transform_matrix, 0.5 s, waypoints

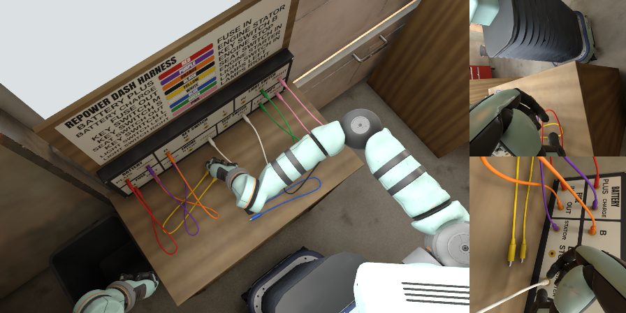R 571 -2 66, 44 -50 -74, 74 67 -1, 11, tips 15 23 90, 14 56 92, 5 37 62. L 445 344 144, 60 3 -80, 52 74 42, 10, tips 14 -23 90, 14 -56 91, 5 -36 63. Base. Camera 302 155 1075, 25 -18 -95, -59 -81 0
right matrix: -0.508 0.739 0.443 0.571 0.544 0.674 -0.500 -0.002 -0.668 -0.014 -0.744 0.066; gripper: 0.011; thumb: 0.015 0.023 0.090; index: 0.014 0.056 0.092; middle: 0.005 0.037 0.062
left matrix: -0.604 0.523 0.601 0.445 0.671 0.741 0.029 0.344 -0.430 0.421 -0.799 0.144; gripper: 0.010; thumb: 0.014 -0.023 0.090; index: 0.014 -0.056 0.091; middle: 0.005 -0.036 0.063
base: 0.000 0.000 0.000

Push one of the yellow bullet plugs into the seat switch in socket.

right matrix: -0.225 0.960 0.166 0.556 0.780 0.280 -0.559 0.029 -0.583 0.004 -0.812 0.046; thumb: 0.014 0.023 0.090; middle: 0.005 0.037 0.061
left matrix: -0.603 0.523 0.602 0.445 0.671 0.741 0.028 0.344 -0.431 0.421 -0.798 0.144; middle: 0.005 -0.037 0.063
